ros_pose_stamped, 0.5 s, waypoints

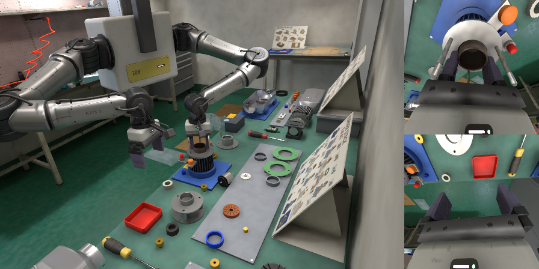R 401 -250 233, 0 0 -100, 38 -92 0, 94. L 330 22 125, 0 0 -100, -70 -71 0, 51. Base. Camera 1029 -589 637, -66 60 -45, 70 71 -8
right_pose: {position: {x: 0.4007, y: -0.2499, z: 0.2334}, orientation: {x: 0.981, y: 0.195, z: -0.001, w: 0.000}}
right_gripper: {position: 0.0940}
left_pose: {position: {x: 0.3304, y: 0.0217, z: 0.1254}, orientation: {x: 0.925, y: -0.381, z: 0.000, w: 0.001}}
left_gripper: {position: 0.0512}
base: {forward: 0.0000, left: 0.0000, turn_left: 0.000}

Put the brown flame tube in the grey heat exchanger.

left_pose: {position: {x: 0.3304, y: 0.0216, z: 0.1180}, orientation: {x: 0.925, y: -0.381, z: 0.000, w: 0.001}}
left_gripper: {position: 0.0414}
base: {forward: 0.0000, left: 0.0001, turn_left: 0.000}
